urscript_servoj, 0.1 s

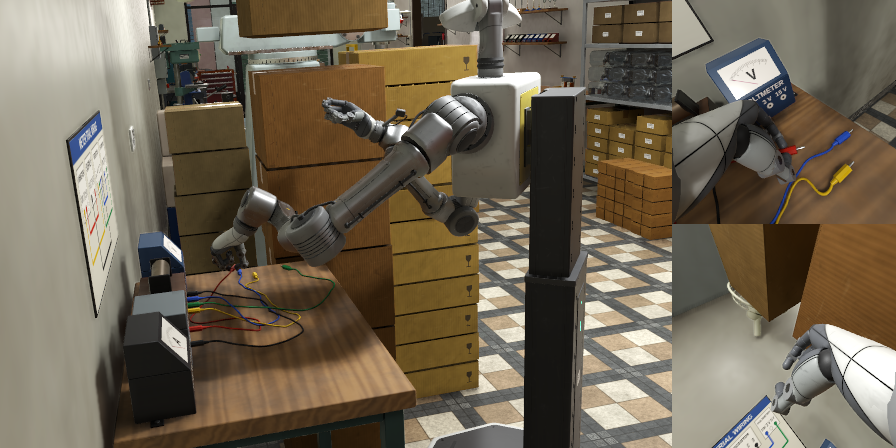R joints 19 12 -41 134 -38 -35 122, 500 21 460, 39 90 22, 78 -44 45, 12, tips 16 31 122, 18 71 124, 7 47 80, -11 43 71. L joints 37 47 -50 99 27 -68 88, 703 251 51, 6 -28 -96, -90 -43 7, 1, tips 18 -39 122, 19 -62 123, 7 -48 68, -11 -47 60. Torso joints 796. Base. Camera -372 1701 656, 44 -86 -27, -89 -44 -6
servoj([0.3364, 0.2121, -0.7118, 2.3395, -0.6670, -0.6119, 2.1379]) # right
rq_move(227) # right
set_thumb([0.016, 0.031, 0.122]) # right
set_index([0.018, 0.071, 0.124]) # right
set_middle([0.007, 0.047, 0.080]) # right
set_ring([-0.011, 0.043, 0.071]) # right
servoj([0.6445, 0.8116, -0.8744, 1.7359, 0.4697, -1.1876, 1.5418]) # left
rq_move(254) # left
set_thumb([0.018, -0.039, 0.122]) # left
set_index([0.019, -0.062, 0.123]) # left
set_middle([0.007, -0.048, 0.068]) # left
set_ring([-0.011, -0.047, 0.060]) # left
set_torso([0.796])
set_base([0.000, 0.000, 0.0000])

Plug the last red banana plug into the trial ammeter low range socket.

servoj([0.3364, 0.2112, -0.7126, 2.3399, -0.6679, -0.6137, 2.1372]) # right
rq_move(226) # right
set_thumb([0.017, 0.031, 0.122]) # right
set_index([0.018, 0.070, 0.124]) # right
set_ring([-0.011, 0.043, 0.072]) # right
servoj([0.5659, 0.8529, -0.8217, 1.8715, 0.4425, -1.3492, 1.6919]) # left
rq_move(255) # left
set_thumb([0.019, -0.049, 0.119]) # left
set_index([0.021, -0.054, 0.119]) # left
set_base([0.000, 0.000, -0.0002])
